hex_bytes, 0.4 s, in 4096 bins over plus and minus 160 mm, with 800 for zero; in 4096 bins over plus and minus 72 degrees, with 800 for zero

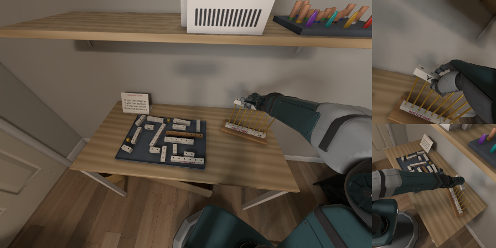R 317 443 509, -16 93 32, 50 -21 84, 0, tips 18 61 113, 22 94 125, 5 29 83. Base. Head 35 49. Camera 1437, 0 75 66, 100 0 0

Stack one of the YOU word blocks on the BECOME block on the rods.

7967D58DC7F97BC7A3FFF800800800800800800800800800800800800800800
